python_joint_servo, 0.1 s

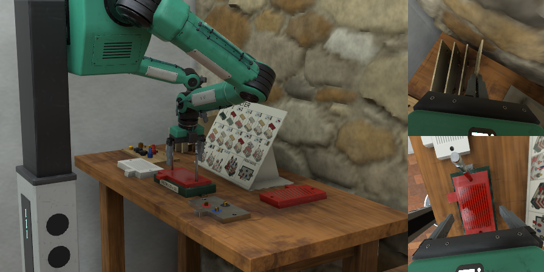R joints 57 8 -104 93 -126 65 4, 399 105 921, 0 17 -98, 100 0 0, 110. L joints 45 45 -56 60 47 -51 37, 734 517 961, 44 16 -89, 34 -94 0, 3. Torso joints 897. Base. Camera -639 -1700 1457, 51 83 -21, 85 -53 0
right.servo_j([0.988, 0.145, -1.820, 1.621, -2.205, 1.138, 0.070])
right.gripper.move(0.110)
left.servo_j([0.786, 0.785, -0.976, 1.045, 0.821, -0.890, 0.641])
left.gripper.move(0.003)
torso.move(0.897)
base.move(0.000, 0.000, 0.000)

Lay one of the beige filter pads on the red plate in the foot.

right.servo_j([1.056, 0.197, -1.779, 1.729, -2.157, 1.209, 0.159])
left.servo_j([0.766, 0.888, -0.969, 1.252, 0.827, -0.935, 0.635])
left.gripper.move(0.000)
